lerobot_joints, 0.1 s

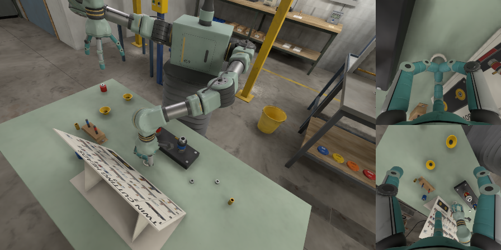R joints 122 69 -89 121 -119 142 91, 345 -350 310, 0 0 -100, 0 100 0, 142, tips 0 -82 147, 71 41 147, -71 41 147. L joints 89 -3 -109 56 -105 87 72, 577 -43 29, 0 -1 -100, 76 64 -1, 0, tips 0 8 133, 5 -3 133, -7 -3 133. Torso joints 353. Base. Camera 955 161 685, -70 -11 -71, -29 95 13
{"right_j1.pos": 122.0, "right_j2.pos": 68.9, "right_j3.pos": -89.1, "right_j4.pos": 120.6, "right_j5.pos": -119.2, "right_j6.pos": 142.0, "right_j7.pos": 91.1, "right_grip.pos": 100, "right_thumb_x.pos": 0.0, "right_thumb_y.pos": -81.8, "right_thumb_z.pos": 146.7, "right_index_x.pos": 70.7, "right_index_y.pos": 40.8, "right_index_z.pos": 146.7, "right_middle_x.pos": -70.7, "right_middle_y.pos": 40.8, "right_middle_z.pos": 146.7, "left_j1.pos": 89.0, "left_j2.pos": -2.9, "left_j3.pos": -109.1, "left_j4.pos": 55.7, "left_j5.pos": -105.2, "left_j6.pos": 87.3, "left_j7.pos": 71.9, "left_grip.pos": 0, "left_thumb_x.pos": 0.0, "left_thumb_y.pos": 8.4, "left_thumb_z.pos": 132.8, "left_index_x.pos": 5.5, "left_index_y.pos": -2.9, "left_index_z.pos": 133.4, "left_middle_x.pos": -7.1, "left_middle_y.pos": -3.5, "left_middle_z.pos": 132.8, "t1.pos": 352.8, "forward.pos": 0.0, "left.pos": 0.0, "turn_left.pos": 0.0}

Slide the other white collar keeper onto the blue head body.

{"right_j1.pos": 122.0, "right_j2.pos": 68.9, "right_j3.pos": -89.1, "right_j4.pos": 120.6, "right_j5.pos": -119.2, "right_j6.pos": 142.0, "right_j7.pos": 91.0, "right_grip.pos": 100, "right_thumb_x.pos": 0.0, "right_thumb_y.pos": -81.8, "right_thumb_z.pos": 146.7, "right_index_x.pos": 70.7, "right_index_y.pos": 40.8, "right_index_z.pos": 146.8, "right_middle_x.pos": -70.7, "right_middle_y.pos": 40.8, "right_middle_z.pos": 146.8, "left_j1.pos": 88.3, "left_j2.pos": -3.2, "left_j3.pos": -109.3, "left_j4.pos": 54.9, "left_j5.pos": -105.3, "left_j6.pos": 86.8, "left_j7.pos": 71.7, "left_grip.pos": 0, "left_thumb_x.pos": 0.0, "left_thumb_y.pos": 6.0, "left_thumb_z.pos": 131.2, "left_index_x.pos": 0.9, "left_index_y.pos": -0.3, "left_index_z.pos": 130.3, "left_middle_x.pos": -3.6, "left_middle_y.pos": -1.8, "left_middle_z.pos": 130.8, "t1.pos": 352.8, "forward.pos": -0.1, "left.pos": -0.1, "turn_left.pos": 0.0}
